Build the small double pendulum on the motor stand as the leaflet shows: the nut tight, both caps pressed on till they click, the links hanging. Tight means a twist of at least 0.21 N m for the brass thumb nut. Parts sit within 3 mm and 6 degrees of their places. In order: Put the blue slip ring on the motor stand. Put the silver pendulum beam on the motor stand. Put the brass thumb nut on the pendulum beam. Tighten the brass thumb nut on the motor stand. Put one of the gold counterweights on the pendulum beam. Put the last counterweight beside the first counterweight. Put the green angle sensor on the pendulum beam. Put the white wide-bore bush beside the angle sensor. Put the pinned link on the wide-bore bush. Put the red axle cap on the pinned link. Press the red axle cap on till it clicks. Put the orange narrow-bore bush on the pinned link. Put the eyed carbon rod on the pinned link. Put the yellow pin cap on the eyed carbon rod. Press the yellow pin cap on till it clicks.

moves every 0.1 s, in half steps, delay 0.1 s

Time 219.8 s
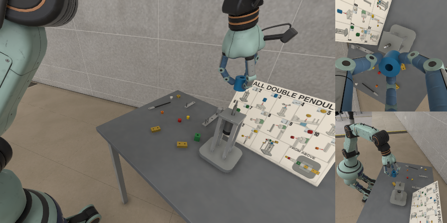C534 R558541357531593517425535444030t500476646i519511646m481511646e457497320

R526534542504472504500
R512538524504482502500
R504536508
R500520500
hold
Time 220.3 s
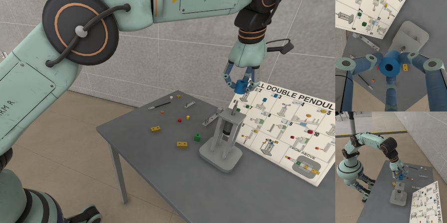C534 R564550366524594525436534431030t500476646i519511646m481511646e468509323

hold
R500510498496500502500
R500522496494500504500
R502526498494500506500
R502524498494500506500
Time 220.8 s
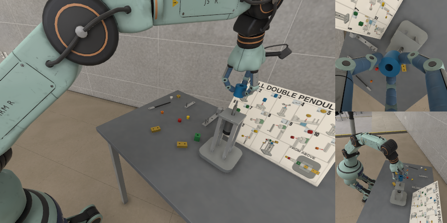C534 R564553365522595523435532431030t500476646i519511646m481511646e469509324

R502522498
R500520500496500502500
R500518500
R500514500
R500508500
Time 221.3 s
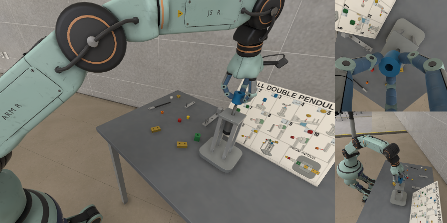C534 R564559365519596519434527430030t500476646i519511646m481511646e471513325

hold
R500500500
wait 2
R500502500
hold
R500506500
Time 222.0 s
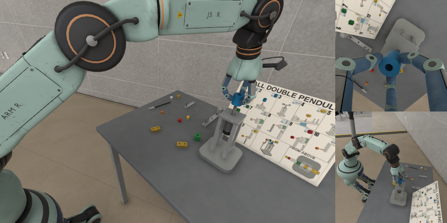C534 R564560365519596519434527430030t500476646i519511646m481511646e471512325

R500510500m513493494
R500510500
R500510500t500507497i488494495m511494495
R500512500t500506498i490496496m509495496
R500512500
